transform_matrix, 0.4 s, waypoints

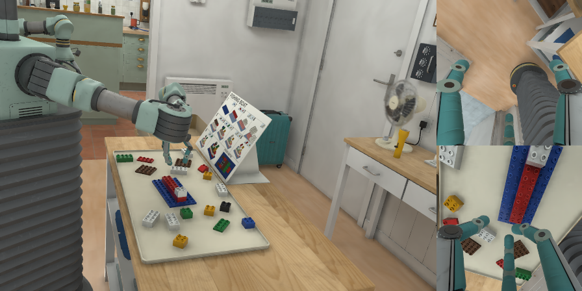R 419 -337 97, 5 -3 -100, -79 61 -6, 33, tips 0 -47 147, 12 7 146, -12 7 147. L 417 407 230, 0 0 -100, 70 -71 0, 142, tips 0 82 147, 71 -41 147, -71 -41 147. Base. Camera -472 -1247 648, 73 58 -35, 65 -75 12
right matrix: -0.613 -0.788 0.051 0.419 -0.790 0.612 -0.034 -0.337 -0.005 -0.061 -0.998 0.097; gripper: 0.033; thumb: 0.000 -0.047 0.147; index: 0.012 0.007 0.146; middle: -0.012 0.007 0.147
left matrix: 0.709 0.705 -0.002 0.417 0.705 -0.709 -0.003 0.407 -0.004 0.001 -1.000 0.230; gripper: 0.142; thumb: 0.000 0.082 0.147; index: 0.071 -0.041 0.147; middle: -0.071 -0.041 0.147
base: 0.000 0.000 0.000

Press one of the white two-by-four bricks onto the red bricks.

right matrix: -0.709 -0.706 0.001 0.474 -0.706 0.709 -0.004 -0.268 0.002 -0.003 -1.000 0.073; thumb: 0.000 -0.046 0.146; index: 0.012 0.006 0.146; middle: -0.012 0.006 0.147
left matrix: 0.709 0.705 -0.003 0.417 0.705 -0.709 -0.004 0.408 -0.005 0.001 -1.000 0.229
